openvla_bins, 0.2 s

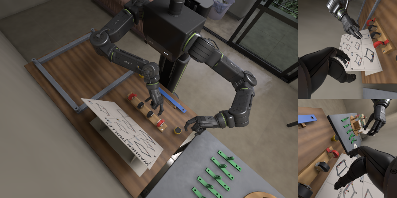R 21 42 778, -37 67 65, 72 64 -26, 81, tips 13 -11 103, 20 89 104, 5 90 105, -8 33 56, -18 32 50. L 197 148 675, -52 74 43, 85 49 18, 43, tips 13 -12 104, 20 -67 105, 5 -67 105, -8 -34 55, -18 -33 51. Base. Camera 1671, 8 -45 -89

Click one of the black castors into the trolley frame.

126 135 145 128 128 128 218 128 136 129 128 118 129 128 119 128 128 128 128 128 128 128 128 128 128 128 128 128 136 128 128 128 128 128 128 128 128 128 128 128 128 128 128 128 128 128 128
